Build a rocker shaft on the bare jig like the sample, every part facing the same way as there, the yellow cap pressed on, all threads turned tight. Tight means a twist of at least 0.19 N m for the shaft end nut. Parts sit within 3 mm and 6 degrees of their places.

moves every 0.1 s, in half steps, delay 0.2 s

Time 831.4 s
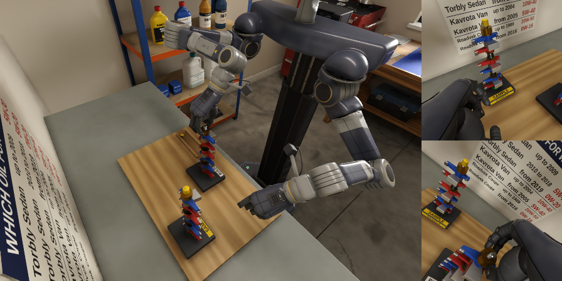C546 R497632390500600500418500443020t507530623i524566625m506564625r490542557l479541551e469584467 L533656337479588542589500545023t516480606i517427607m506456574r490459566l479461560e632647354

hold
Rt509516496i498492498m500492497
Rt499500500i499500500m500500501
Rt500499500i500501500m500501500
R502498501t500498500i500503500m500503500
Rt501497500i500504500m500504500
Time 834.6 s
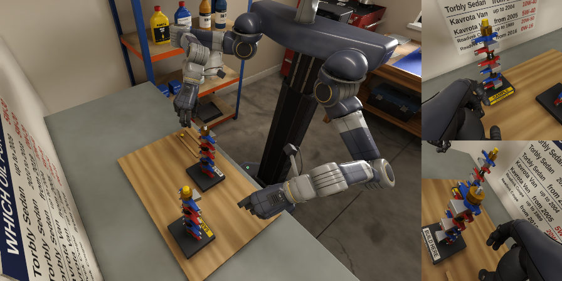C546 R482644415500600500466500406041t515519624i524575625m507575626r490540566l478539559e467602512 L533656337479588542589500545023t516480606i517427607m506456574r490459566l479461560e632647354

R479542542500462500500e530544547
R479544539499460502500e529542539
R479544539499460502500
R480544540500462500500
R479546542500462500500
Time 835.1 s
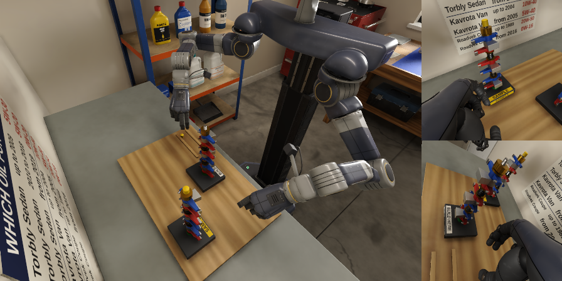C546 R476656425500600500502500400041t515519624i524575625m507575626r490540566l478539559e475615527 L533656337479588542589500545023t516480606i517427607m506456574r490459566l479461560e632647354

R479548542502460501500
R478550543502460501500
R478550543500462500500
R477552545499462502500e507520498
R477556545500462503500e502514494
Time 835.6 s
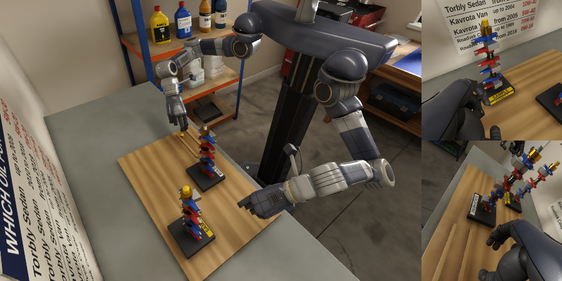C546 R469671438501600500540500409041t515519624i524575625m507575626r490540566l478539559e482626532 L533656337479588542589500545023t516480606i517427607m506456574r490459566l479461560e632647354

R479552542502470501500e502514494
R482544534500480500500e504514495
R488530523500490500500e504508501
hold
R500500503
